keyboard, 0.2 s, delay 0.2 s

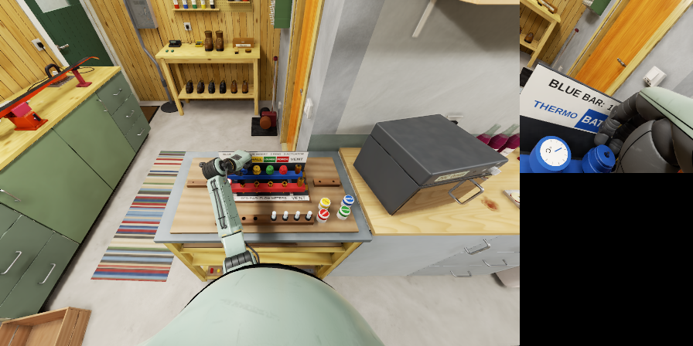R -83 685 626, 16 95 26, 47 -30 83, 32, tips 14 29 148, 33 79 150, 7 81 150, -13 52 68. Base. Head 7 49. Camera 1681, 0 75 66, 100 0 0

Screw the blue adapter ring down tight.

> d10 r3 q11 z17 thumb 4 -4 1 index -2 6 0 middle 1 4 0 ring 0 -3 6
